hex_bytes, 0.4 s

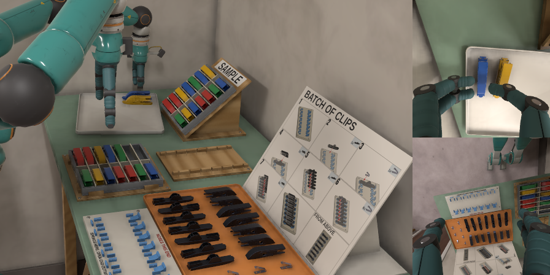R -166 432 1132, 0 100 0, -20 0 98, 126, tips 0 -75 146, 12 74 147, -12 74 147. L -189 695 2013, -1 100 -1, 16 -1 -99, 21, tips 0 20 130, 12 -18 131, -12 -18 131. Base. Camera 1545, 2 40 92, 100 -5 0

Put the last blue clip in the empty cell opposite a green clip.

8008008008008008000008008008008008008008008008007FD80C8CD80C8167E6D54800800800800800800800800800800800800
